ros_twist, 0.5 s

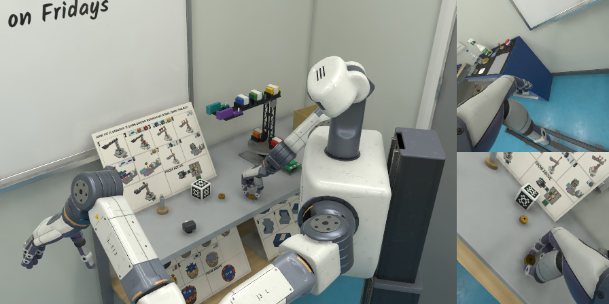R 312 -475 16, 0 0 -100, 92 -39 0, 9, tips 15 30 124, 16 63 126, 7 44 69, -10 40 61, -21 40 55. L 599 309 332, 0 0 -100, -100 0 0, 96, tips 15 12 123, 21 -106 124, 4 -106 125, -13 -107 122, -28 -104 102. Base. Camera 121 1047 1039, 16 -86 -48, -98 -19 1

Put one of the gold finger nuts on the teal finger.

right_twist: {linear: {x: 0.013, y: -0.042, z: 0.146}, angular: {x: -0.01, y: -0.02, z: -0.11}}
right_gripper: {position: 0.000}
right_thumb: {thumb_x: 0.000, thumb_y: 0.000, thumb_z: 0.000}
right_index: {index_x: 0.000, index_y: 0.000, index_z: 0.000}
right_middle: {middle_x: 0.000, middle_y: 0.000, middle_z: -0.008}
right_ring: {ring_x: -0.001, ring_y: 0.003, ring_z: -0.006}
right_little: {little_x: -0.001, little_y: 0.003, little_z: -0.007}
left_twist: {linear: {x: 0.000, y: 0.000, z: 0.000}, angular: {x: 0.00, y: 0.00, z: 0.00}}
left_gripper: {position: 0.096}
left_thumb: {thumb_x: 0.000, thumb_y: 0.000, thumb_z: 0.000}
left_index: {index_x: 0.000, index_y: 0.000, index_z: 0.000}
left_middle: {middle_x: 0.000, middle_y: 0.000, middle_z: 0.000}
left_ring: {ring_x: 0.000, ring_y: 0.000, ring_z: 0.000}
left_little: {little_x: 0.000, little_y: 0.000, little_z: 0.000}
cmd_vel: {linear: {x: 0.000, y: 0.000}, angular: {z: 0.000}}
